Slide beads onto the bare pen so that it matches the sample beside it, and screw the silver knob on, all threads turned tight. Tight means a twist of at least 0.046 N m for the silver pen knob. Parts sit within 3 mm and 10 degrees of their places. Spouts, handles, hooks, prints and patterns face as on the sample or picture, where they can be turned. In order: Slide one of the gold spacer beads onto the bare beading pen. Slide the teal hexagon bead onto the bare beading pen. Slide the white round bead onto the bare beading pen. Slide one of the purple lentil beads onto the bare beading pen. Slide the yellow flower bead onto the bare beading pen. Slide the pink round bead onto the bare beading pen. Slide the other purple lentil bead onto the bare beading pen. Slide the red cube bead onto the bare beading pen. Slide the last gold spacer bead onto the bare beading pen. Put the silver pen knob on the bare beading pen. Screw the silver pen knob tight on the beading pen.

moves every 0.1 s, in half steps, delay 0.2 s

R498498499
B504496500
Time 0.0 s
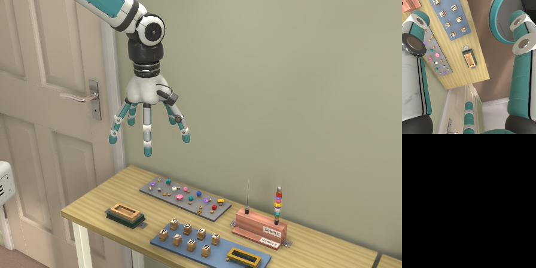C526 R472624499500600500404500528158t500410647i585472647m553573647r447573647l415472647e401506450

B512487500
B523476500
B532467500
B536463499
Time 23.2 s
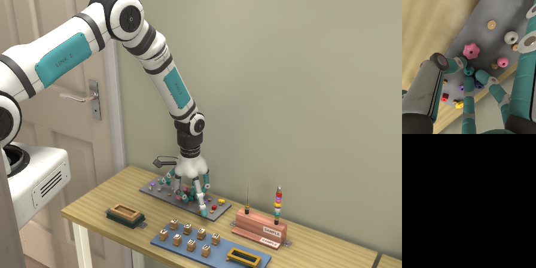C526 R494702549500600501579499562020t500482647i609465633m511515647r489514647l390464632e455555506

Rt500502500m497496500r504495500
Rt500503498i503499497m499498499r502498498l498499498
R498500499t500505496i501499499m498497497r503496496l501500500
Rt500506496i498500501r502497496l503501502
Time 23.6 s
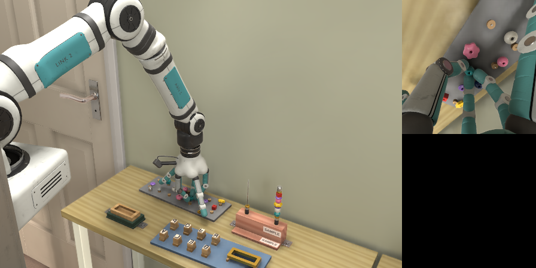C526 R494702549500600501579499562013t500486648i609465633m509512647r492511648l390464632e455555506

Ri497501502l504501503
Ri497501502r502497498l502501502
hold
hold
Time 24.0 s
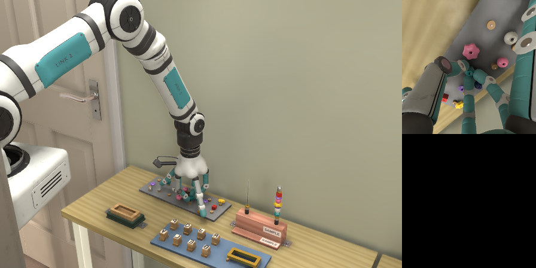C526 R494702549500600501579499562012t500486646i604466637m509512646r492511646l396466637e455556506

R498486499t500504498i503499498l499499499
R500470500
R502448497500502500500
R508432491500506500500
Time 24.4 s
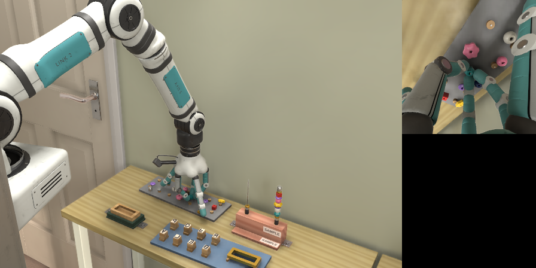C526 R494701549500600501579499562012t500486646i602467639m509512646r492511647l395466636e455555506

R523416479500514500500
R536406466499522502500l501501501
R554408454499526502500
R565418445499528502500
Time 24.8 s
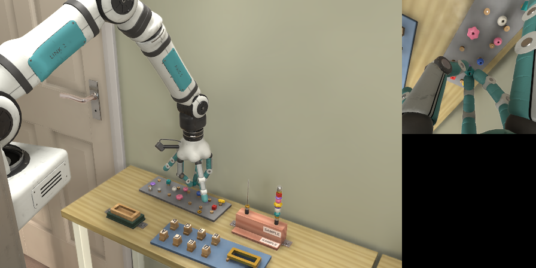C526 R498685546501600501583499556012t500486647i604466637m509512646r492511647l395466636e453545501

R574428439500530500500
R578436436498528499500
R580448433498528499500
R580458433500530500500
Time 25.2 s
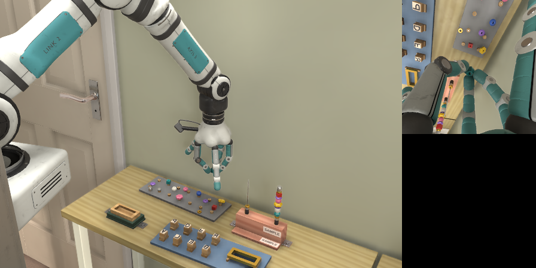C526 R513668534500600501593500537012t500486646i604466637m509512646r492511647l396467637e454535490

R572470437500526500500
R561482447498520499500
R544496462498512499500
R525504476500506500500
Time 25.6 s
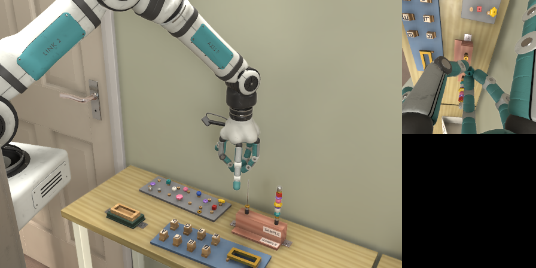C526 R529660520500600500598500517012t500486646i604466637m509512646r492511647l396467637e459534481

R510504488
hold
hold
hold
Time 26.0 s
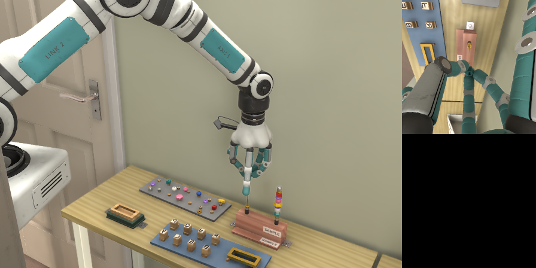C526 R535661516500600500599500513012t500486646i604466637m509512646r492511647l396467637e463536478

hold
R496506502
R493512503498500499500
R494514501
R496510499
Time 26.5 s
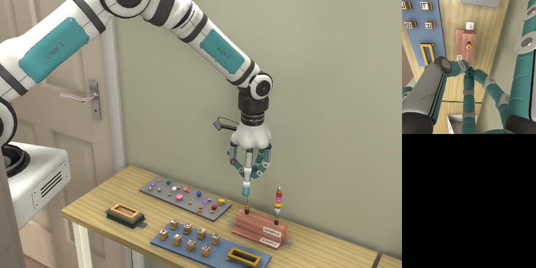C526 R534662516500600500599500513012t500486646i604466637m509512646r492511647l396467637e463537479

R498508499
R498508499
R498514499
R497522498
